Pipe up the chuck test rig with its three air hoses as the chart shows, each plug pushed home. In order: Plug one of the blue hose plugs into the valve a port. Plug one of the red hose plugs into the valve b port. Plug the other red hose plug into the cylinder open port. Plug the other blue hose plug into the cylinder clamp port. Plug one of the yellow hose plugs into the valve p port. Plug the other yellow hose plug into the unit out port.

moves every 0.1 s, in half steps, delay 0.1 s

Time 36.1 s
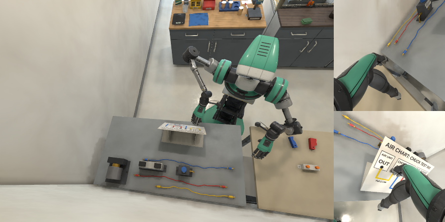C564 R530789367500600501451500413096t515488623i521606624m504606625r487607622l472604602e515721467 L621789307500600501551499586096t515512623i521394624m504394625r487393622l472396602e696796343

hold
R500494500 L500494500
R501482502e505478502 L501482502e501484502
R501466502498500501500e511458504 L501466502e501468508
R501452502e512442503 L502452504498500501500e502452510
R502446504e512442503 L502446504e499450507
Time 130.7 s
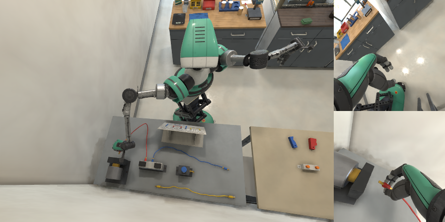C564 R372795309484599496404485525011t515531624i524557626m506557625r490543556l478542551e412711380 L689755463494595470482469407029t515475625i524431626m507431626r490460566l479461559e611689417

R487598525484490501500
R491594522484490499500
R493586520484490499500
R497568516486490499500
R497550512490492498500
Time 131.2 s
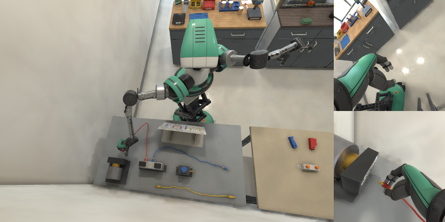C564 R369820314484597481403488519011t515531624i524557626m506557625r490543556l478542551e411717379 L689755463494595470482469407029t515475625i524431626m507431626r490460566l479461559e611689417

R498526506
R500508502
hold
hold
hold
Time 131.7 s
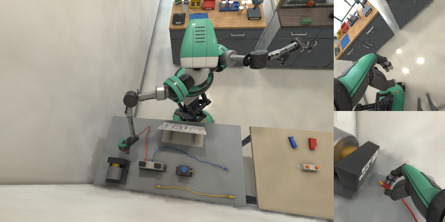C564 R369825315485596477402489517011t515531624i524557626m506557625r490543556l478542551e411720379 L689755463494595470482469407029t515475625i524431626m507431626r490460566l479461559e611689417

hold
R498498498t499512497
hold
hold
hold
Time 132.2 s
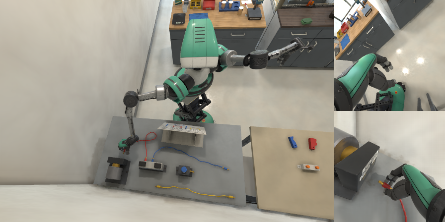C564 R369825314486596477402489517011t515531625i524557626m506557625r490543556l478542551e411720378 L689755463494595470482469407029t515475625i524431626m507431626r490460566l479461559e611689417

hold
hold
hold
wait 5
Rt501513497
hold
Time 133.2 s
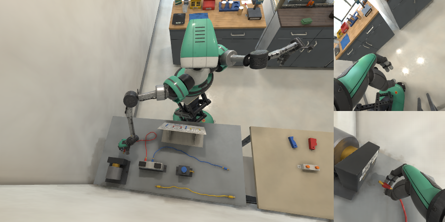C564 R369825314485596477402489517011t514531625i524557626m506557625r490543556l478542551e411720378 L689755463494595470482469407029t515475625i524431626m507431626r490460566l479461559e611689417

hold
hold
hold
hold
hold
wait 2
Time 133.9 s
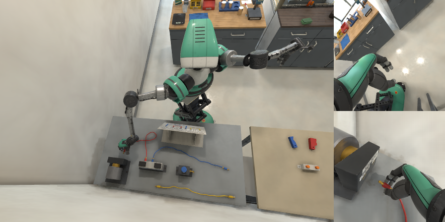C564 R369825314485596477402489517011t514531625i524557626m506557625r490543556l478542551e411720378 L689755463494595470482469407029t515475625i524431626m507431626r490460566l479461559e611689417

hold
hold
Rt502513496m500495498
hold
hold
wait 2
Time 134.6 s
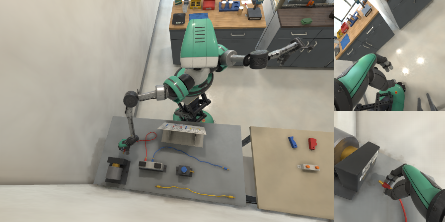C564 R369825314485596477402489517011t515531625i524558626m507557625r490543556l478542551e411720378 L689755463494595470482469407029t515475625i524431626m507431626r490460566l479461559e611689417

hold
hold
hold
hold
hold
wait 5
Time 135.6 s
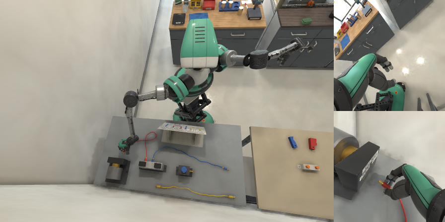C564 R369825314485596477402489517011t515532625i524558626m507557625r490543556l478542551e411720378 L689755463494595470482469407029t515475625i524431626m507431626r490460566l479461559e611689417

hold
hold
hold
hold
hold
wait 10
